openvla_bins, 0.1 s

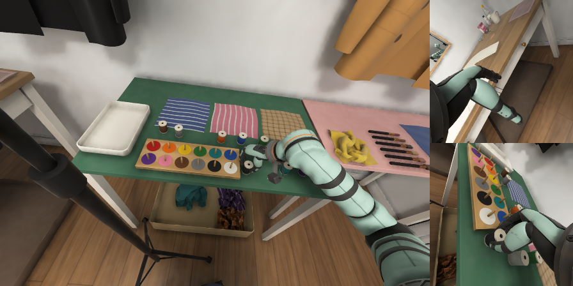R 107 74 553, -10 65 75, -66 -61 44, 22, tips 13 20 105, 18 55 106, 3 55 105. L -621 165 192, -10 65 76, 89 40 -22, 81, tips 13 10 103, 18 -89 104, 3 -89 105. Base. Head -20 32. Camera 486, 11 -65 -75

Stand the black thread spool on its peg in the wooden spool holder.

128 127 127 128 128 128 25 128 128 128 128 128 128 128 128 128 128 128 128 128 128 128 255 128 128 128 128 128 128 128 128 128 128 128 128 128 128
